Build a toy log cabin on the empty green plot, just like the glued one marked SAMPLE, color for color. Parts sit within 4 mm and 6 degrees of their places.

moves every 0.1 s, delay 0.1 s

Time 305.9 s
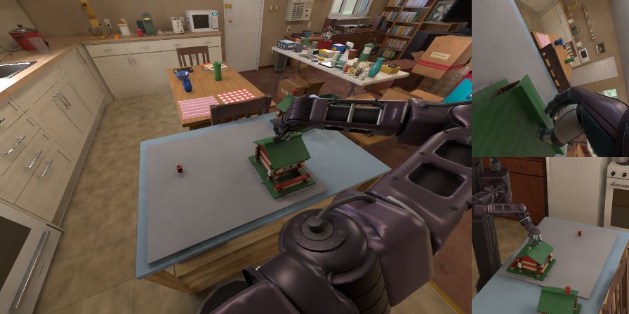C545 R543593366535592517460498592025t513520605i520558605m506559605r492534552l482533548e591540298 E458545

R472481509499500500500t500496500i500504500m500504500l500500501
R469489510499500501500r500500502e485515527
R474495509499500502500e486512522
R477498507e486513520
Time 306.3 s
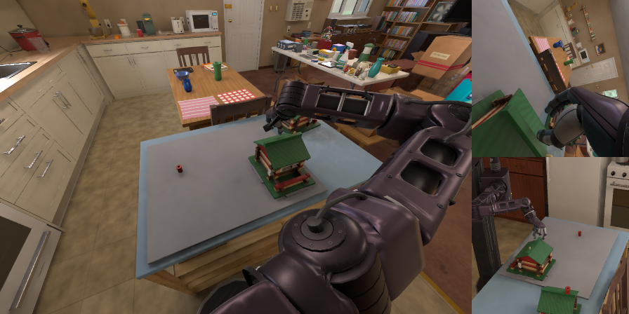C545 R534586368535592516460499592031t513518605i520561605m506562605r492534554l482533550e587544306 E458545

R478498507500500501500e485512519
R478498507500500502500e486508516
R482499505e488503512
R485499504499500501500
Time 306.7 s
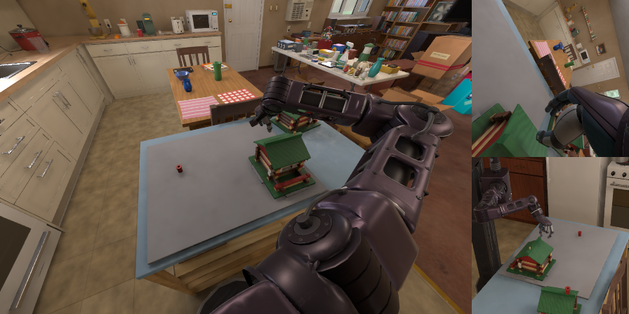C545 R525585372533593516461498592033t513517605i520562605m506563605r492534555l482533550e581549314 E458545

R487499504499500501500
R486499504
R485500503500500501500
R484500503500501501500e493502507
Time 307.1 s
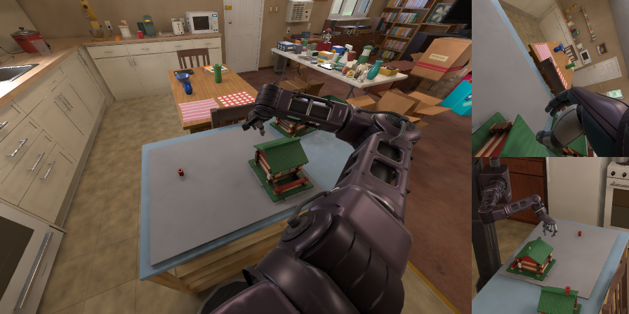C545 R520592373531594515460499592033t513517605i520562605m506563605r492534555l482533550e578558318 E458545

R485500503499501501500e494506506
R484498505499501501500e490506508
R470493508498501502500e475490517
R452487512498501503500e460483526
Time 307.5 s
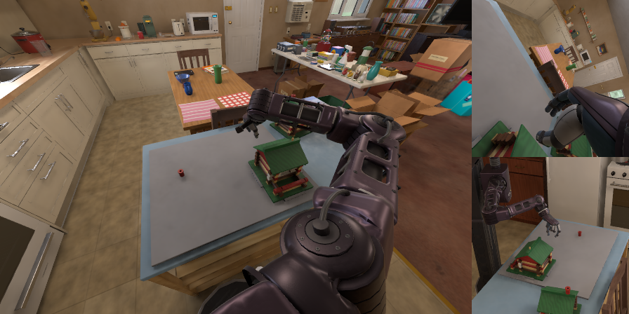C545 R515594375528595514460498592033t513517605i520562605m506563605r492534555l482533550e574558321 E458545

R437482514498502504500
R432481513499502504500
R437488506499501504500
R446502498498500505500
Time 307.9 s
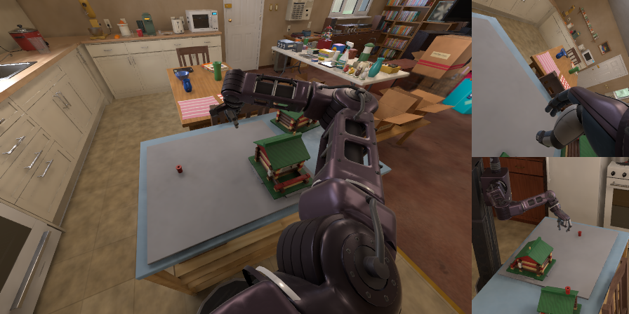C545 R494585379523597511462499592033t513517605i520562605m506563605r492534555l482533550e557546330 E458545

R447500493498500506500
R447500488498500506500
R448500481498500506500
R450501476498500506500
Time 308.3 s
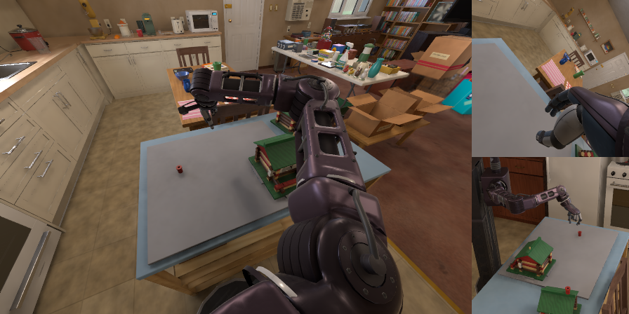C545 R472586377517598507462500592033t513517605i520562605m506563605r492534555l482533550e540544335 E458545

R454505473498500505500
R456513472498500505500
R461525475498500505500
R468531479498500505500
